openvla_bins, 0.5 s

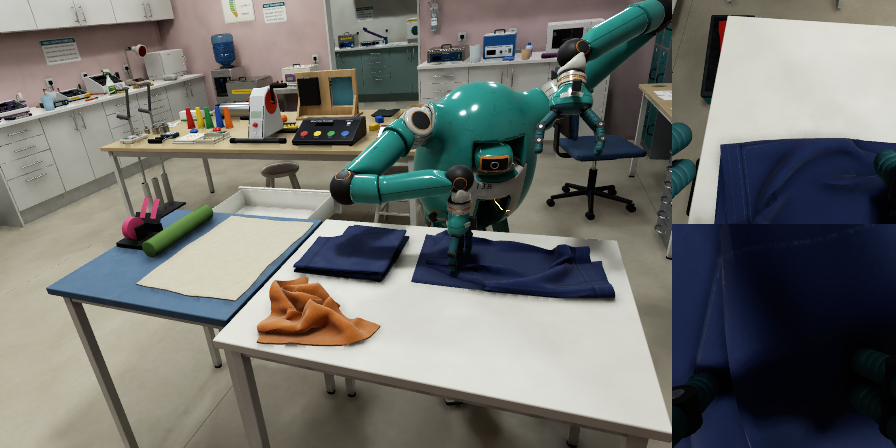R 337 96 1265, 11 89 43, 50 -43 75, 76, tips 0 -47 146, 12 47 147, -12 46 147. L 529 -175 1050, -15 97 -19, -93 -7 37, 105, tips 0 62 146, 12 -61 147, -12 -60 147. Base. Camera 1476, -10 -90 -41

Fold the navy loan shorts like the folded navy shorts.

129 133 130 128 128 128 163 128 128 128 128 128 128 128 128 128 128 128 128 128 128 128 213 128 128 128 128 128 128 128 128 128 128 128 128
